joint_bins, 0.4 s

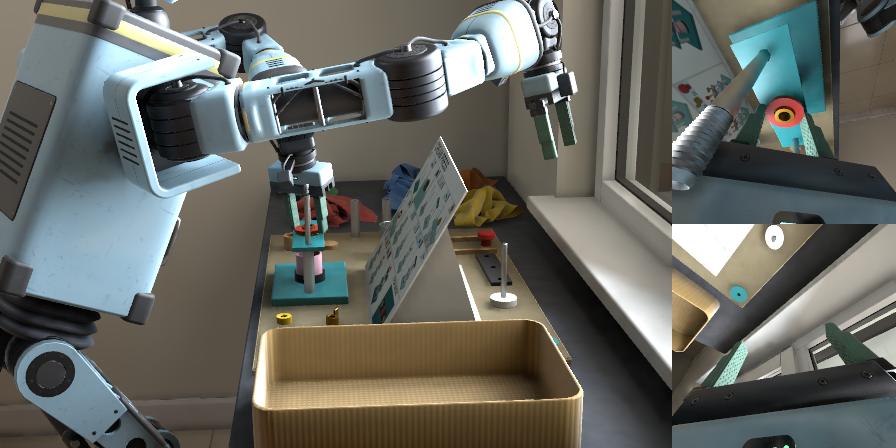R joints 126 39 -88 59 78 -99 76, 652 -411 313, 13 -22 -97, 86 52 -1, 110. L joints 127 -1 -109 108 -93 77 -41, 376 -45 138, 18 10 -98, -51 86 0, 49. Torso joints 416. Base. Camera -489 -1592 654, 49 82 -28, 85 -52 -3

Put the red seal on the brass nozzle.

128 128 128 128 128 128 128 255 127 128 127 128 127 128 128 105 128 128 128 128
